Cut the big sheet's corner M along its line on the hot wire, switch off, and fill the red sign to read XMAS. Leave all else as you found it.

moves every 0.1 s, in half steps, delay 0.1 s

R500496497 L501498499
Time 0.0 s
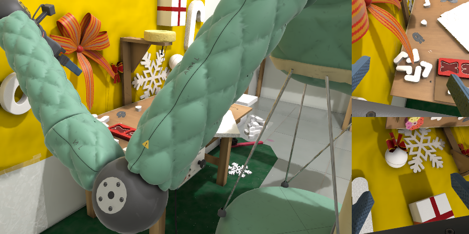C521 R570529609417556504487488402110e709551541 L423545463525561575580531449110e489570344

hold
R494494495497500503500 L500498497
R485490486496498507500e496500504
R474484476493496513500e496498507
R463476466489496517500e496496510
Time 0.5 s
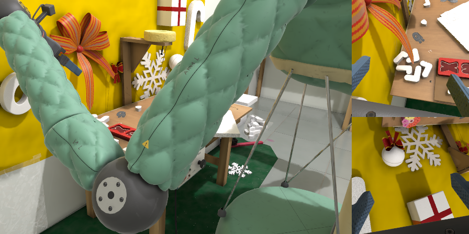C521 R568528607415553502488485402110e709551541 L423545463525561575580531449110e489570344

R455472461482496522500e492500512
R449464455478494526500e489500512
R446460450474494531500e489500512
R443452444469494534500e489500512
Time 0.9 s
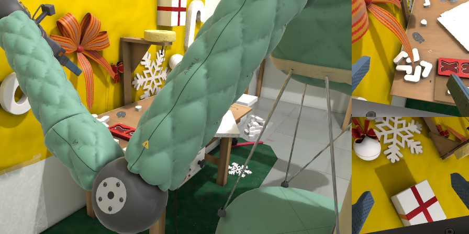C521 R558522599408538493495471404110e708551543 L423545463525561575580531449110e489570344

R442446441462494535500e488502513
R444440443456496536500e486500515
R447440445450498536500e486502515
R451440450445498536500e485502513
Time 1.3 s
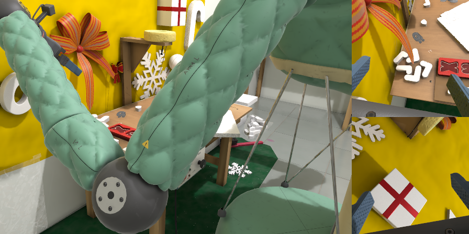C521 R546512588402511484508445417110e706550545 L423545463525561575580531449110e489570344

R456444459438500535500e484502515
R459450470432502532500e484502515
R461462480428504528500e482504513
R463474490422506523500e481502515
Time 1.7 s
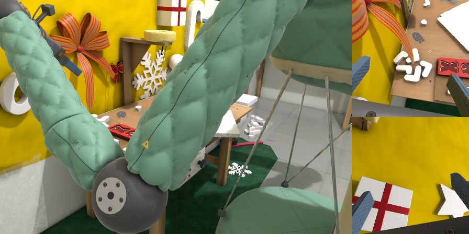C521 R537501580403481487524417449110e704550548 L423545463525561575580531449110e489570344

R466492499420508516500e482500516
R468514503418508509500e484500515
R466536504417510502500
R466556504414510496500
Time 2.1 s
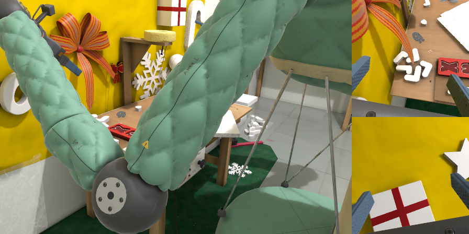C521 R529502580405470507531405501110e701550551 L423545463525561575580531449110e489570344

R469578498415510489500e485498519
R473596488416512482500e485498516
R476610475421512476500e487496518
R484620464424510470500e487492520
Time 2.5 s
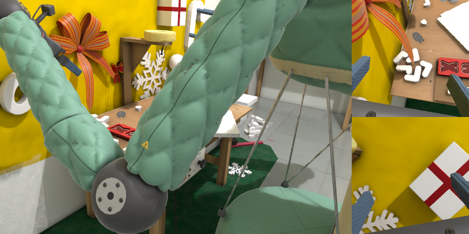C521 R523519579405490529525419554110e698550553 L423545463525561575580531449110e489570344

R494626451429508467500
R503624438433506463500
R513620430440506461500
R521616424445504460500
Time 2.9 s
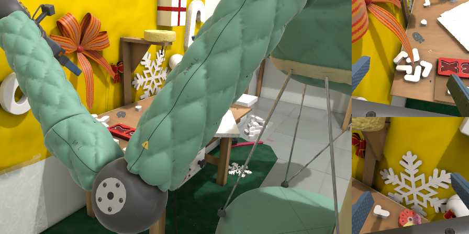C521 R522545569409527530513450586110e696549556 L423545463525561575580531449110e489570344

R529606421450504459500
R534592422456502462500
R537576425462500465500
R537564431468500467500
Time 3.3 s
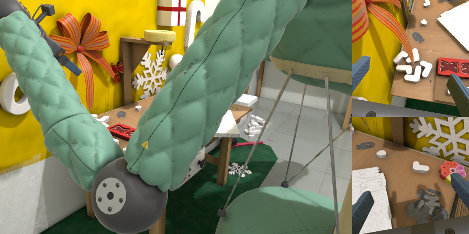C521 R528567553421559518506479598110e695548558 L423545463525561575580531449110e489570344

R537554436473498470500
R532542448479498475500
R528530461485498481500
R520518472490500488500
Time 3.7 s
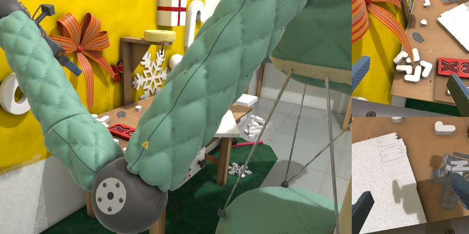C521 R535578541435576505503496600110e694547560 L423545463525561575580531449110e489570344

R512508484493500493500
hold
hold
hold
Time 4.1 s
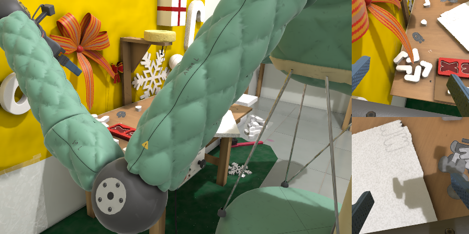C521 R537580538438579502503500600110e694547560 L423545463525561575580531449110e489570344

hold
hold
R501496499
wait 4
L504498504501500501500
L510498510504500501500e499498499
L515500516504502501500e498496493
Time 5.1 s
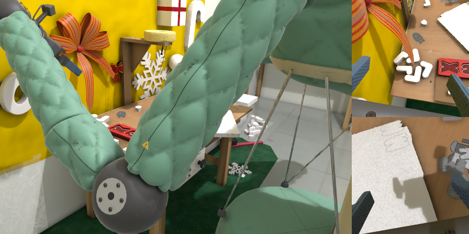C521 R537579538438579502503500600110e694547560 L424545464525560576580531449110e489570344

L521500522507502501500e497494489
L529502530509502502500e501496487
L535502535511502502500e502494483
L544504541514502502500e501492479
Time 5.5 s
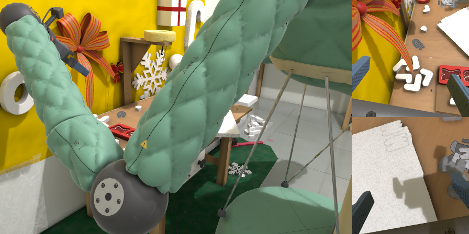C521 R537579538438579502503500600110e694547560 L428546469525557578579535449110e489569341

L553506543517502502500e502492474
L561508546517502502500e503492473
L567508545518502501500e502488472
L574510544521502498500e503486467
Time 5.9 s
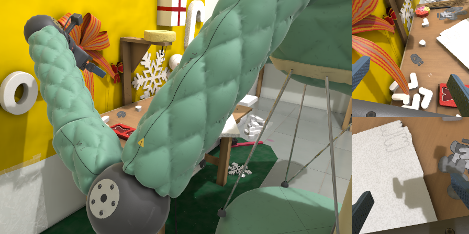C521 R537579538438579502503500600110e694547560 L439547479525548584578542452110e489567336

L581512542522502496500e504486466
L589514539522500493500e504484463
L596514534522498493500e504484463
L600518527522496491500e505482459
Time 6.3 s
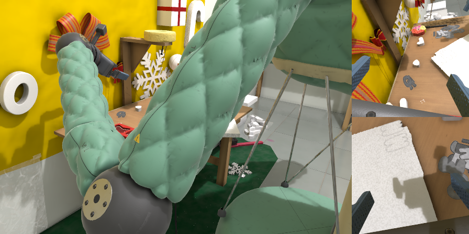C521 R537579538438579502503500600110e694547560 L456550488527534590579546459110e490564328

L601518520522496488500e505480459
L602518510522494485500e504478457
L600520500519490482500e505476456
L600520492518488481500e505476456
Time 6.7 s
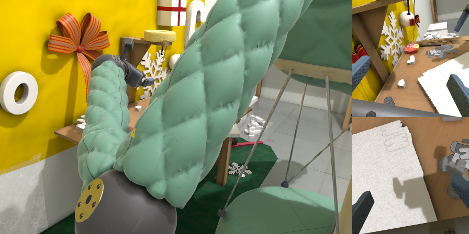C521 R537579538438579502503500600110e694547560 L477555492525518595584545469110e491559319

L596522482515486481500e507474457
L588522475512484478500e505474459
L582522467509482478500e505472459
L575526460506478479500e506472462
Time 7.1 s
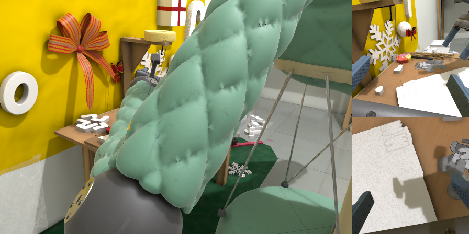C521 R537579538438579502503500600110e694547560 L496560488516505599593534483110e492554309

L572528452503476479500e508472461
L566528446501476479500
L559526442498476479500e504472466
L554528438494476480500e497468468
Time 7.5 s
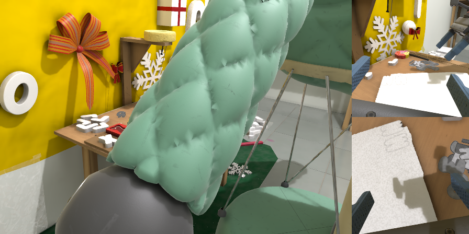C521 R537579538438579502503500600110e694547560 L510566478500502600598519500110e494547301

L544530437491476483500e496468472
L541528435491476483500e502472472
L537528433488476483500e500472473
L531524436488478486500e499474477
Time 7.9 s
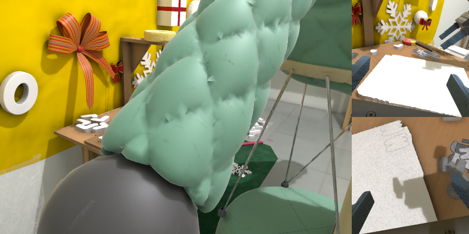C521 R537579538438579502503500600110e694547560 L519572465483509598598507517110e494541294

L530524438487480488500e501476479
L526520442487482491500e501480482
L522518447488484492500e499482483
L518514454490488493500e498482487
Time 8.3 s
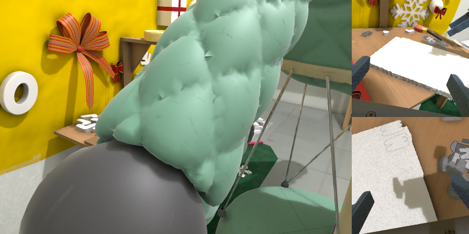C521 R537579538438579502503500600110e694547560 L525577453470520593595502530110e495536289

L516510463491490495500e498486490
L510506471493492496500e498490493
L508506480494494497500e500494494
L505502488
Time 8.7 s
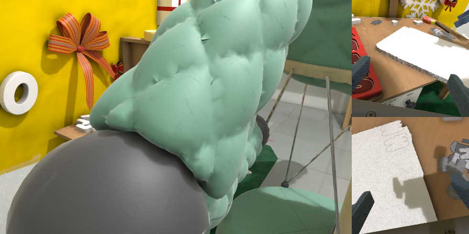C521 R537579538438579502503500600110e694547560 L528579445465527590593500536110e495533287

hold
hold
L500498500
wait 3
L501496499
hold
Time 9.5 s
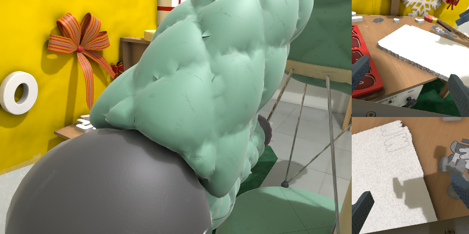C521 R537579538438579502503500600110e694547560 L528580444464528589593500537110e495532286

hold
R489502485500500492500 L511518497501496501494
R478508468499500483495 L524540495506492503481
R468512455499500477500 L531564493510488504500
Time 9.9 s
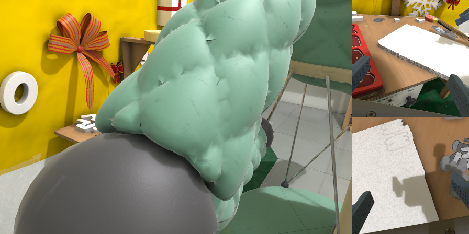C521 R536580536441581501503500600110e692548560 L530582444463527589592500539105e496533286

R465514449500500476492 L531580496512484505484
R464514445500500473500 L525592499513482507500e562568524
R465514446499500475500 L517594502513482507487
R470510456499500477500 L510590504512482508500
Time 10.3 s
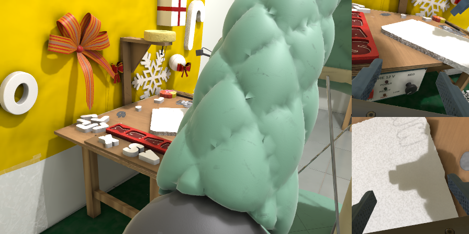C521 R529583525456590502503500600102e673561557 L535599444452517586587500549068e508545290

R476508464498500482500 L506590505510484507495
R486502479500498489500 L503574506507488504500
R497500492500498497497 L499552504504492504500
R501498499500500500500 L500528503
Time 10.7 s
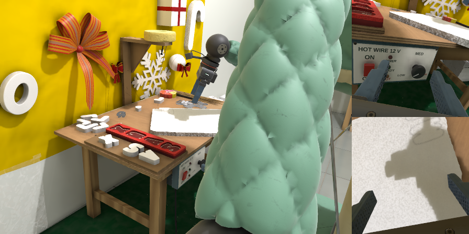C521 R525585519466594501502500600102e659568554 L536616445443510582582500557060e518557296

R503498500500500500497 L500510503500498500500
R500498500500500500500
L500498500
hold
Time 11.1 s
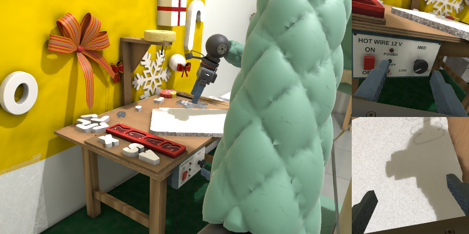C521 R525585519466594501502500600099e659568554 L536618445442509581581500558060e521559298

hold
hold
R500510500501496493500 L502500507510494493500e503512511
R501526499501492484500 L501504514521488484496
R500540497502486477500 L500508524532482475500
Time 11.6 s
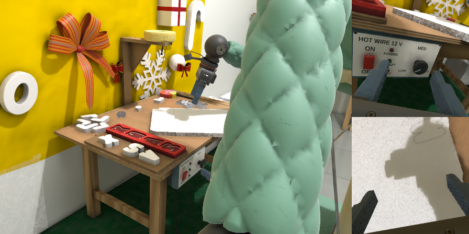C521 R525587519469595501501500600099e658568554 L536618446440507580580494560060e521560299

R500548497502482472500 L501508528541478467493
R500552497502480469500 L503510532545476463500
R501550496502482469500 L503512532545476463496
R500540497502486474500 L501514534547474461500e549546553
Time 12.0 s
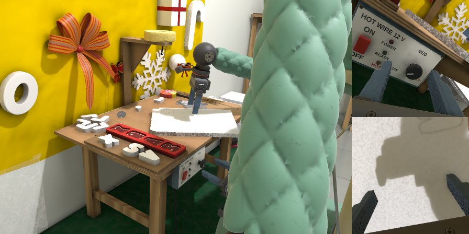C521 R525597519489599499488499599099e649568556 L536621452429501571564459565049e529568306

R500526497502490483500 L500514533545476463500e545542552
R501512499501494490500 L496512531540480469500e537534548
L488510530530484476500e530528541
L480504525515490487500e510516528
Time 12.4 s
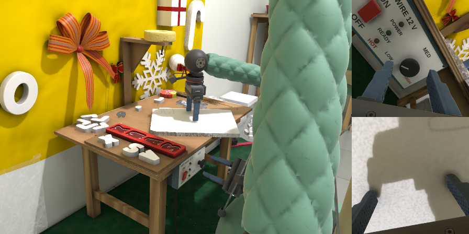C521 R525603519500600500482500598099e642569557 L535624459419499559541428555049e538577317

R501498499 L475500521505496494477
L481498512
hold
hold
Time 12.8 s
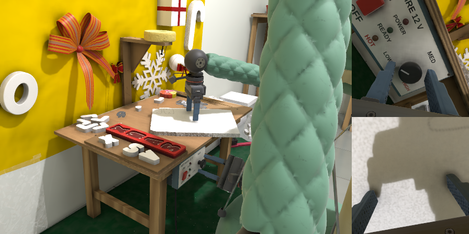C521 R525603518500600500482500598099e642569557 L531625463417500556536423553033e539579321

L501496499
hold
L501496499499500501493
L501496499483500512504
L501496499467500524500
L501496499453500533500
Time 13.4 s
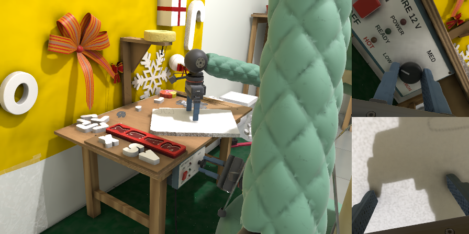C521 R525603519500600500482500598099e642569557 L531625463417500556540430559032e539579321

L501496499446500537500e506500500
L501496499437500545500
L503496500432500547500e506502500
L503496500428500551500
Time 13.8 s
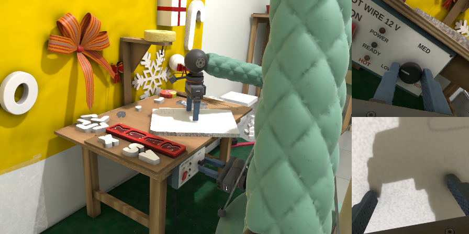C521 R525603519500600500482500598099e642569557 L531625462417500556554472579032e540579320

L503496500426500554500
L503496500426500554500e511500500
L503496500424500553500
L503496500424500553500e508500500
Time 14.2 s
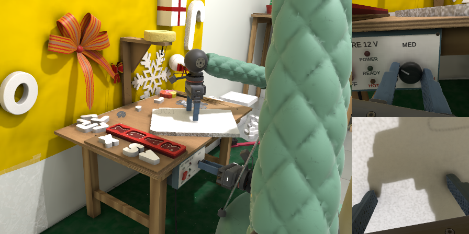C521 R525603519500600500482500598099e642569557 L531625462417500556553535577032e542579320

L503496500428500551500
L503496500435500546500
L504496501439500542500e508500500
L504496501446502537500
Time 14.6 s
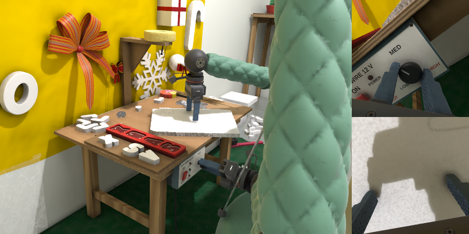C521 R525603518500600500482500598099e642569557 L531625462417500556532582548032e545579319

L504496501457502531515
L504496501475502518500
hold
L500498500499500501500
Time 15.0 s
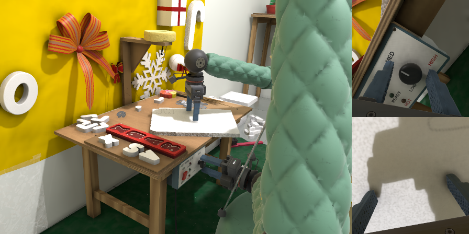C521 R525603518500600500482500598099e642569557 L531624462417500556517596524047e546579319

L503500497
L515498487501500499500
L526498475504498493491
L520498469513494480500
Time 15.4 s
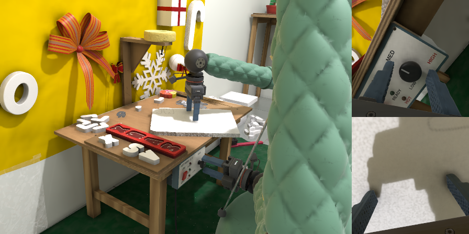C521 R525603519500600500482500598099e642569557 L533624461417500556517595525047e547578319

L503498470526490466482e511490480
L492498471532486456500e505488477
L486498474535484453491
L483500474535484451500
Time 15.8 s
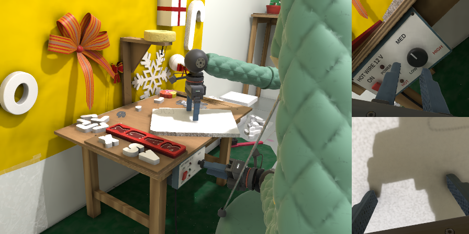C521 R525603519500600500482500598099e642569557 L534624455414512550537582543021e549576314

L482500472533486452492
L479498473533486452500
L475498471536484452496e486476465
L472498469535484453500e479474464
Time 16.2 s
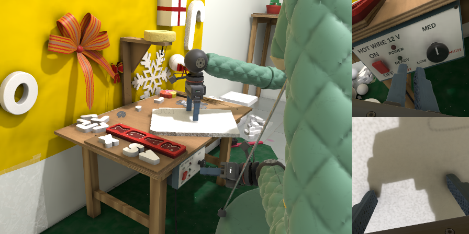C521 R525603518500600500482500598099e642569557 L530625449417530547555552565006e550572307

L468498467532484453494e473470461
L468498467532486453500
L469498471531486458500
L470498483524490468500
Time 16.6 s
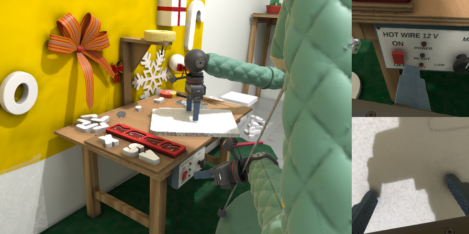C521 R525603518500600500482500598099e642569557 L523625443424545547558515580000e545566299

L474496495515494481500
L482498502507498490500
L489498503
L493498505
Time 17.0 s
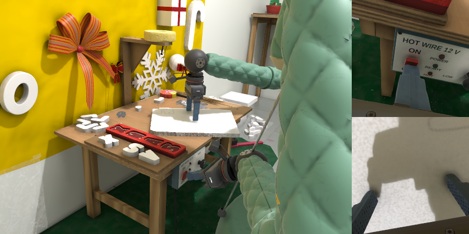C521 R525603518500600500482500598099e642569557 L518625442429550549556499583000e541562296

L494498503
L496498504
L495498506
hold
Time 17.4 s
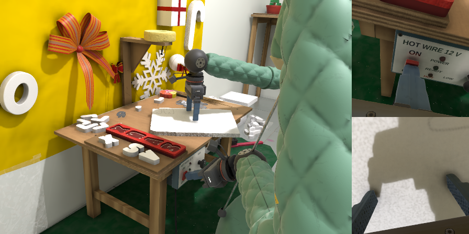C521 R525603518500600500482500598099e642569557 L518625442429550549556499583000e541563296

L497498503
L507500495
L518506489
L518520489e506502500
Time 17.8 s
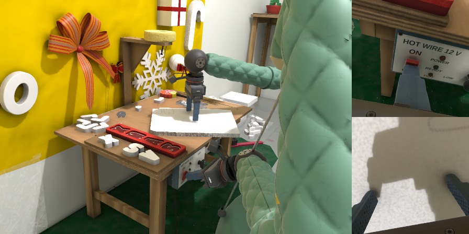C521 R525603518500600500482500598099e642569557 L519625442429550549556500583000e541562296

L511530494e503506506
L503522497e500506506
L501506499e502502504
Le500500503
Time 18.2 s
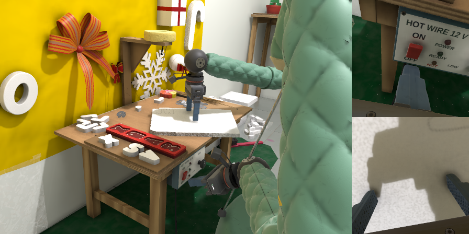C521 R525603518500600500482500598099e642569557 L520630440429550549556500583000e542563296

hold
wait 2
L500496500
L500490500
L500486500
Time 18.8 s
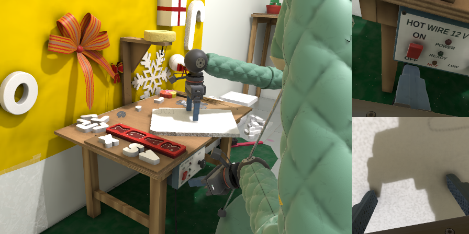C521 R525603518500600500482500598099e642569557 L520629440429550549556500583000e542563296

L500486500
L499486501
L497486503
L497486503
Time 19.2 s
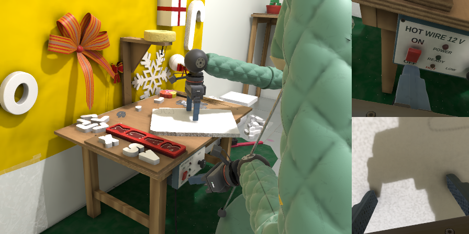C521 R525603518500600500482500598099e642569557 L520627441429550549556500583000e542562295

L496488502
L496490502
L493492505
L493494505
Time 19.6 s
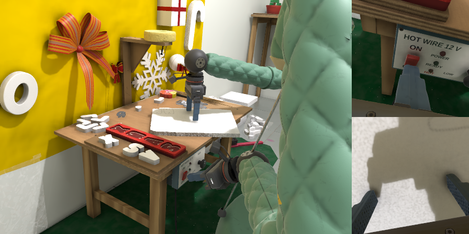C521 R525603518500600500482500598099e642569557 L519625441429550549556500583000e542562295

L495496506
L496498504
L497498503
L496498502
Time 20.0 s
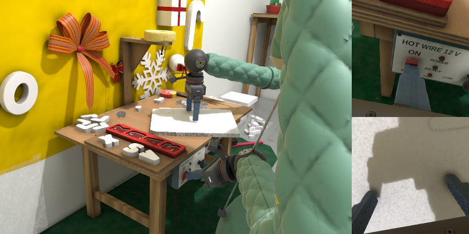C521 R525603518500600500482500598099e642569557 L518625442429550549556500583000e541563296

L494498503
hold
L493498505
L490498505
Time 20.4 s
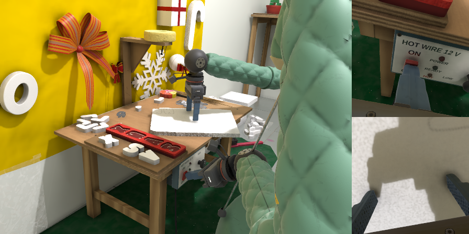C521 R525603518500600500482500598099e642569557 L518625442429550549556500583000e541563296

L489498506
hold
L492500506
L496500504
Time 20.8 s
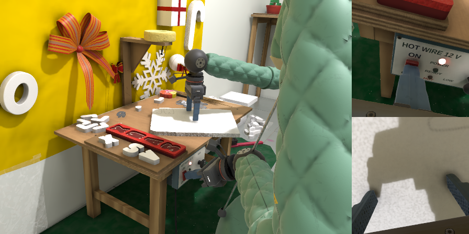C521 R525603518500600500482500598099e642569557 L517624442429550549556500583000e541563296

L499500501
L503500500
L507502495
L511502494e499500499
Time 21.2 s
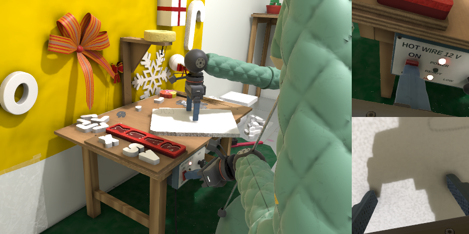C521 R525603518500600500482500598099e642569557 L517624442429550549556500583000e541563296

L512500492e499498499
L510500493
L510500493
L508504494
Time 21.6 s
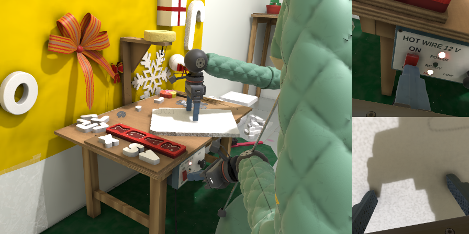C521 R525603518500600500482500598099e642569557 L519625441429550549556500583000e541562295

L506508497
L501510499
L500510500
L501510499
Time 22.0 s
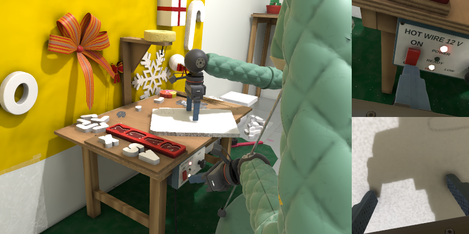C521 R525603518500600500482500598099e642569557 L520627440429550549556500583000e542562295

L501510499
L501508499
L500504500
hold
